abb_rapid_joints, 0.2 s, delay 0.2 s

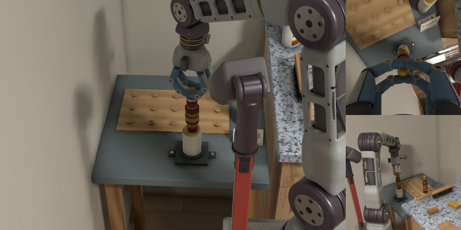R joints -46 5 111 0 64 157, 615 309 214, 0 0 -100, -37 -93 0, 0, tips 18 -5 129, 18 5 130, -18 4 130, -18 -5 130. Torso joints 299. Camera -563 249 1118, 77 7 -64, 8 -100 -2
MoveAbsJ [-45.7,4.8,111.1,0.0,63.8,157.4], vmax, fine, tool0;
g_MoveTo 0.0;
Set_thumb [18.3,-4.5,129.5];
Set_index [18.4,5.1,129.5];
Set_middle [-18.4,4.4,130.2];
Set_ring [-18.4,-4.5,130.1];
Set_torso [299.3];

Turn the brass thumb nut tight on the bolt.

MoveAbsJ [-45.8,4.9,111.1,-0.2,63.8,164.7], vmax, fine, tool0;
g_MoveTo 4.5;
Set_thumb [18.3,-10.7,130.5];
Set_index [18.4,11.0,130.5];
Set_middle [-18.4,11.4,130.3];
Set_ring [-18.4,-10.5,130.1];
